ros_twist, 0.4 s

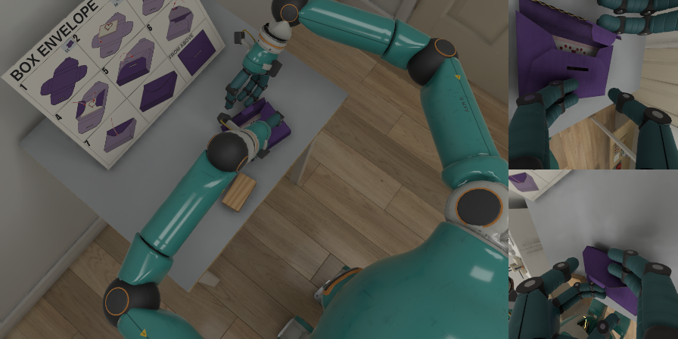R 589 -161 871, -2 65 -76, -2 -76 -65, 39, tips 0 -29 146, 12 28 146, -12 28 146. L 490 -161 852, 11 -58 -81, -3 -81 58, 40, tips 0 29 145, 12 -28 147, -12 -28 146. Base. Camera 258 116 1748, 21 -21 -96, -70 -71 0

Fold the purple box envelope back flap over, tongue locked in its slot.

right_twist: {linear: {x: -0.038, y: 0.004, z: -0.016}, angular: {x: 0.17, y: 0.42, z: 0.09}}
right_gripper: {position: 0.039}
right_thumb: {thumb_x: 0.000, thumb_y: 0.000, thumb_z: 0.000}
right_index: {index_x: 0.000, index_y: 0.000, index_z: 0.000}
right_middle: {middle_x: 0.000, middle_y: 0.000, middle_z: 0.000}
left_twist: {linear: {x: 0.001, y: 0.000, z: 0.001}, angular: {x: 0.00, y: 0.05, z: 0.00}}
left_gripper: {position: 0.050}
left_thumb: {thumb_x: 0.000, thumb_y: 0.000, thumb_z: 0.000}
left_index: {index_x: 0.000, index_y: 0.000, index_z: 0.000}
left_middle: {middle_x: 0.000, middle_y: 0.000, middle_z: 0.000}
cmd_vel: {linear: {x: 0.000, y: 0.000}, angular: {z: 0.000}}
